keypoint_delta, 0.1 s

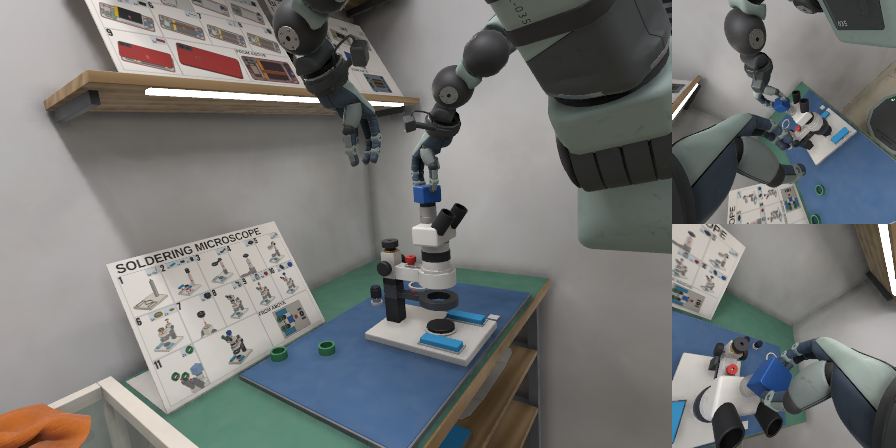R 177 81 770, -1 100 1, -22 -1 98, 37, tips 12 14 104, 20 63 105, 5 64 105, -8 36 47. L 41 6 594, 1 100 0, -59 1 -81, 30, tips 12 -18 105, 20 -60 105, 5 -61 105, -9 -34 55. Base. Camera 420, -2 18 98, 99 11 0

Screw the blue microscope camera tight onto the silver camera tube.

R499499499493499514507499485t504527493i499487497m500487496r500500500 L500500500498500496503500504t500500500i500500500m500500500r500500500 B500500500
